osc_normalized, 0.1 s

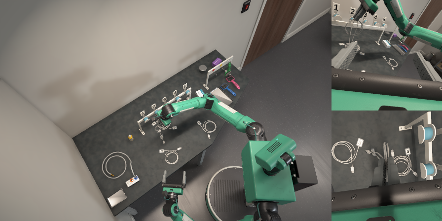R 698 -343 1106, 35 4 -94, 62 -76 20, 6. L 572 16 1188, -7 -99 -7, -96 5 26, 110. Camera 524 325 2578, 8 -47 -88, -100 -6 -6

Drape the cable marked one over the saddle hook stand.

[0.102, -0.016, -0.007, 0.000, 0.000, 0.000, 0.91, 0.000, 0.000, 0.000, 0.000, 0.000, 0.000, -1.00]
